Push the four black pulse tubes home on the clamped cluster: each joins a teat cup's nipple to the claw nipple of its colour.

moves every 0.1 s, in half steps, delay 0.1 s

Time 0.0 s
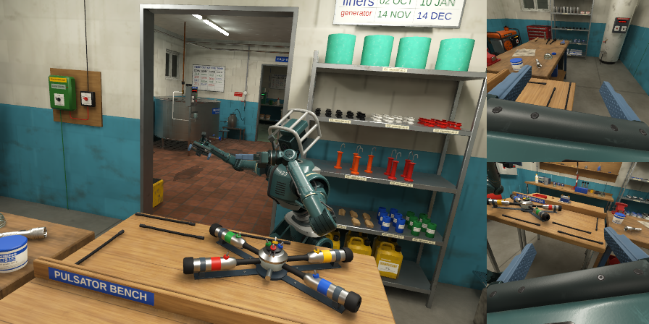C513 R440598685504509400407463493110e501628763 L497570573401506510511519598110e582616518

hold
R500496500 L500496500
R500488500e500488500 L500488500e500488500
R500478500e500476500 L500478500e502476500
R500466500e502464500 L500466500e502464500
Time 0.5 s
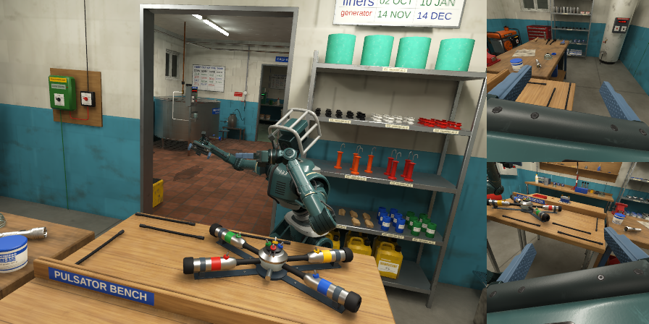C513 R440596685504509400407463493110e501627763 L497569573401506510511519598110e581615518

R500456500e500456500 L500456500e500456500
R500446500e498452500 L500446500e494450500
R500450500e496458498 L500452500e494456500
R500458500e498462498 L500458500e496460500
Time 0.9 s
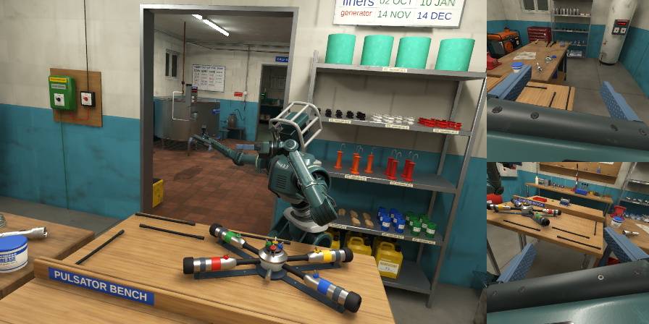C513 R440586685504509400407463493110e500619763 L497559573401506509510519598110e581606518

R500458500e500458500 L500456500e498458500
R500458500e500458500 L500458500e500458500
R500458500e500458500 L500458500e500460500
R500458500e500458500 L500458500e500458500
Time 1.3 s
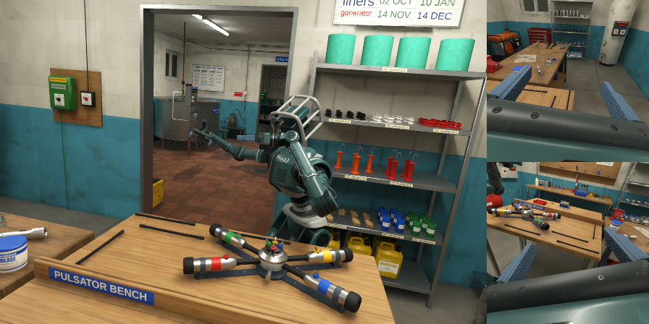C513 R440578685504509400407463493110e500610763 L497550573401506510511519598110e580597518

R500458500e500458500 L500458500e500458500
R500458500e500458500 L500458500e500458500
R500458500e500458500 L500458500e500458500
R500462500e500458500 L500462500e502460500
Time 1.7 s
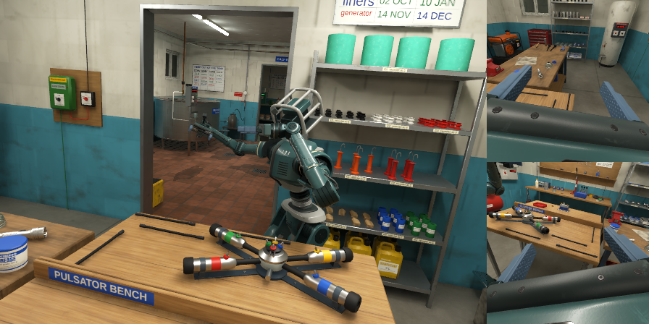C513 R440569685504509400407463493110e500601763 L497541573401506510511519598110e580588518

R500460500e500458500 L500460500e502458500
R500456500e500458500 L500456500e500456500
R500456500e500458500 L500458500e500458500
R500460500e500458500 L500460500e500460500
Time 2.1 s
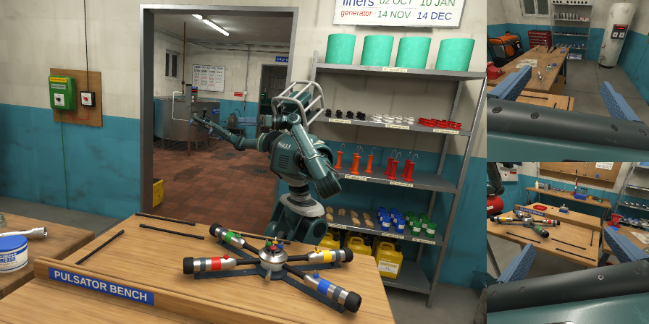C513 R440560685504509400407463493110e500592763 L497532573401506510511519598110e580579518

R500460500e500458500 L500460500e502458500
R500464500e502460500 L500462500e504460500
R500472500e504462502 L500472500e510466500
R500484500e504476502 L500484500e508478498
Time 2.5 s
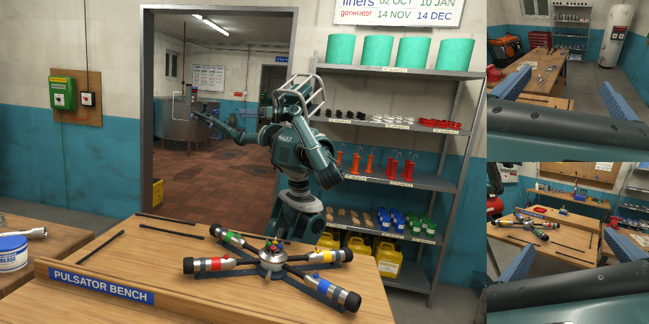C513 R440552685504509400407463493110e500583763 L497524573401506510511519598110e581571518

hold
L500500500
hold
hold
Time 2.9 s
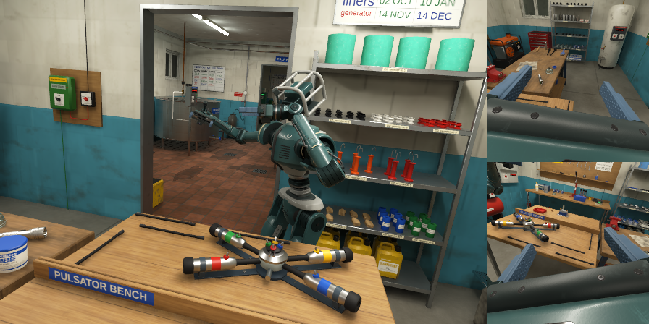C513 R440550685504509400407463493110e501580763 L497523573401506510511519598110e582568518

hold
B502499505
B506498513
B511497524
B516496534
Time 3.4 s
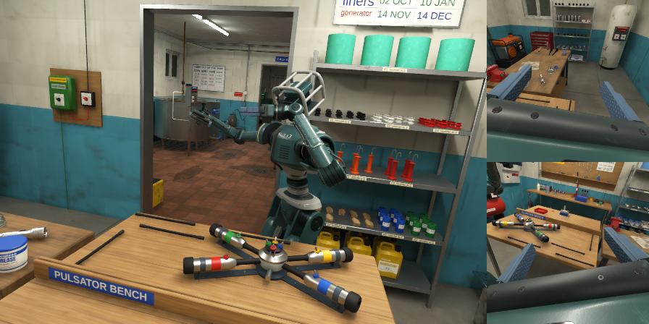C513 R438550682506509401407463491110e498580762 L498523571400506507508519598110e583568518

B521494544
B525493553
B529492561
B532492568
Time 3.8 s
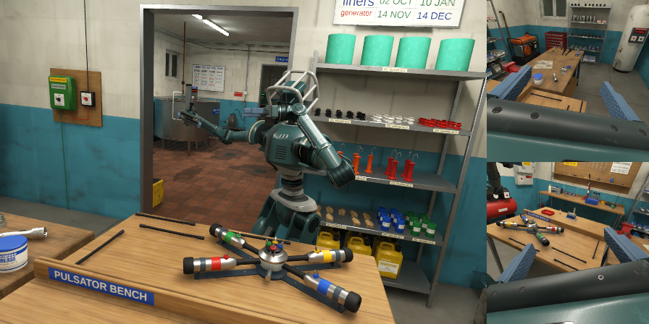C513 R426550661519509402410463479110e477580750 L500523559400506494495519598110e591568518

B535492573
B537492577
B539491580
B539491583
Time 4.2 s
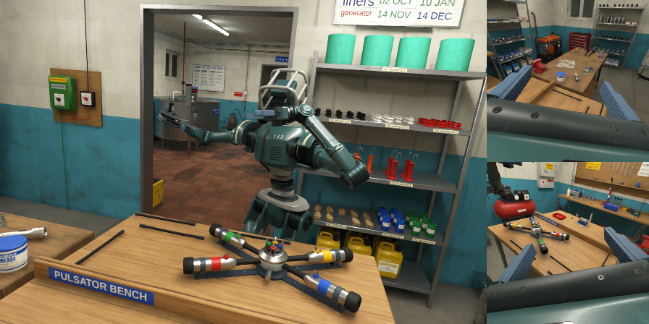C513 R413550624540509409416463459110e445580723 L507523541404506472474519595110e604568521

B539491583
B538491581
B537491578
B535491575
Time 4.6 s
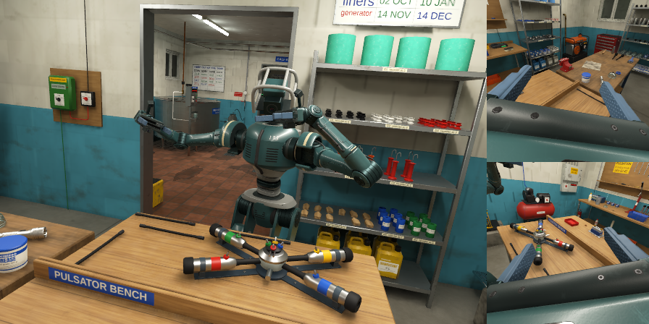C513 R408550582561509421429463440110e415580685 L520523523414506450452519586110e619568527

B533492569
B530493563
B527493556
B522494548
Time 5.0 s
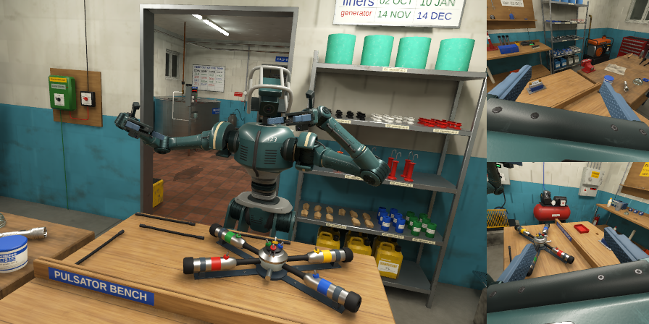C513 R412550546575509435442463428110e398580648 L533523511425506434436519574110e630568535

B517495538
B513496528
B508498517
B503499507
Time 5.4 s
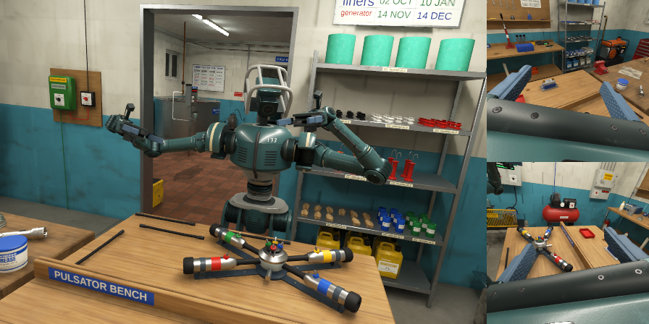C513 R417550529582509443450463422110e391580625 L541523506432506426428519567110e635568541

hold
hold
hold
hold
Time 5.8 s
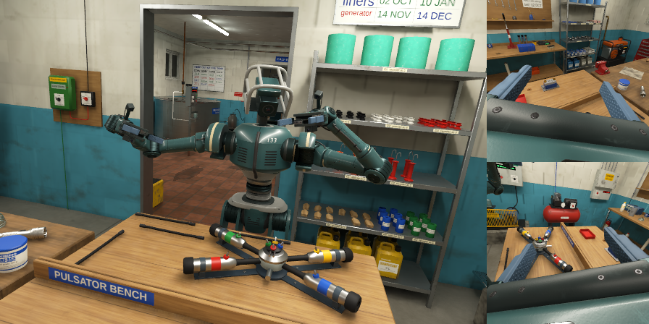C513 R417550528582509443450463422110e391580623 L541523506433506426428519567110e636568542

hold
R500500500
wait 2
R494512506506502502460 L488520494500500498460
R490524512512506504460 L476544488502502496460
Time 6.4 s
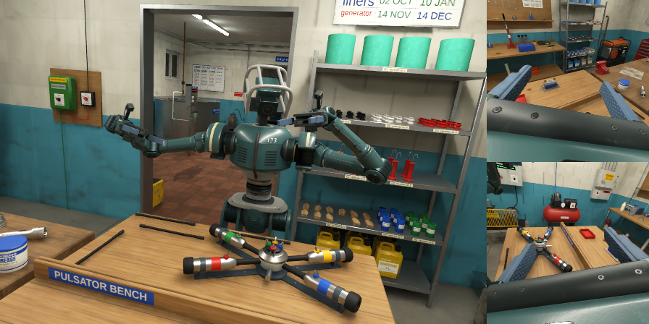C513 R417550528582509443450463422110e391580623 L541523506433506426428519567110e636568541

R486530514520510504460 L462568484506506490460
R486532512526512506460 L454584484510510484460
R486532512530516506460 L448596486512512478460
R486534514530518508460 L444600490512514476460
